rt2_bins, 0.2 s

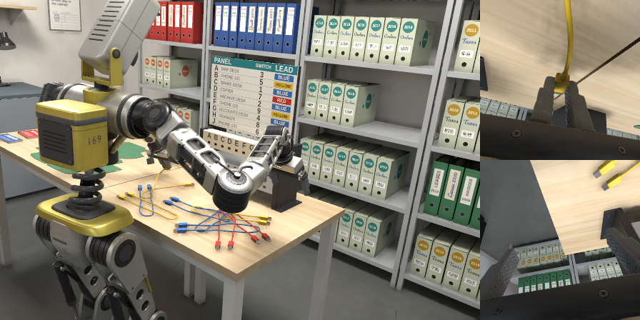R 361 -485 184, 50 -9 -86, 17 98 0, 110. L 568 191 48, 57 4 -82, -7 100 0, 15. Base. Camera -805 -940 647, 84 46 -30, 50 -86 7

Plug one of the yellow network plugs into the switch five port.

0 128 128 128 128 128 128 0 130 128 116 128 128 128 255 128 128 128
